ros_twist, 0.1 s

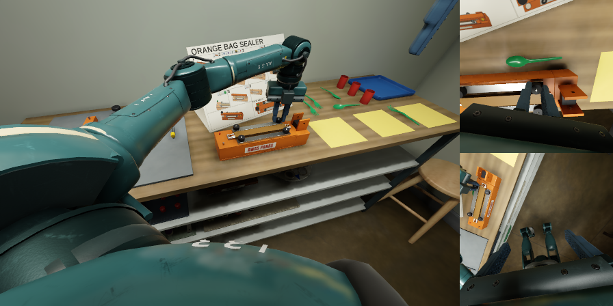R 411 -66 384, 0 0 -100, 0 -100 0, 110. L 615 194 88, -1 0 -100, 54 -84 0, 20. Base. Head 34 46. Camera 96 45 438, 57 39 -72, 57 -82 0

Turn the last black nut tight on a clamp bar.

right_twist: {linear: {x: 0.000, y: 0.000, z: 0.000}, angular: {x: 0.00, y: 0.00, z: 0.00}}
right_gripper: {position: 0.110}
left_twist: {linear: {x: -0.001, y: 0.000, z: 0.000}, angular: {x: 0.02, y: -0.09, z: -1.95}}
left_gripper: {position: 0.016}
cmd_vel: {linear: {x: 0.000, y: 0.000}, angular: {z: 0.00}}
head: {pan: 0.00, tilt: 0.00}
